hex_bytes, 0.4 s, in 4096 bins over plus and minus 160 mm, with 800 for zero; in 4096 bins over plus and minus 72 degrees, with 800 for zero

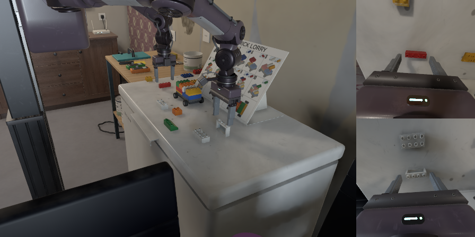R 158 410 802, 0 100 0, -43 0 90, 75. L -68 430 1271, 0 100 0, 90 0 43, 75. Base. Camera 475, 0 46 89, 100 0 0

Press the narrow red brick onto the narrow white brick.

8007FC80280080080050C7FB7FE81680080080050C800800800
